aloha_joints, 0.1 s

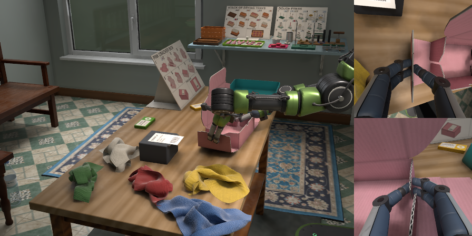R joints -8 -13 86 75 -25 27, 524 -143 820, 88 -14 -46, -17 -99 -2, 0, tips 0 -9 145, 12 5 144, -12 4 145. L joints 7 19 70 56 -96 63, 572 150 860, 26 -32 -91, -31 -92 23, 0, tips 0 6 146, 12 -10 147, -12 -9 147. Torso joints 668. Base. Camera 409 1473 1466, 21 -91 -37, -98 -22 -2
[0.122, 0.328, 1.222, 0.978, -1.681, 1.102, 0.00, 0.000, 0.006, 0.146, 0.012, -0.010, 0.147, -0.012, -0.009, 0.147, -0.136, -0.221, 1.501, 1.309, -0.445, 0.464, 0.00, 0.000, -0.009, 0.145, 0.012, 0.005, 0.144, -0.012, 0.004, 0.145, 0.668, 0.000, 0.000, 0.000]

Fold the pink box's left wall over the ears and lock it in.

[0.008, 0.265, 1.453, 0.873, -1.643, 1.290, 0.00, 0.000, -0.006, 0.140, 0.012, -0.001, 0.143, -0.012, 0.000, 0.143, -0.147, -0.209, 1.455, 1.369, -0.421, 0.379, 0.00, 0.000, 0.021, 0.125, 0.012, -0.020, 0.132, -0.012, -0.016, 0.133, 0.667, 0.000, 0.000, 0.000]
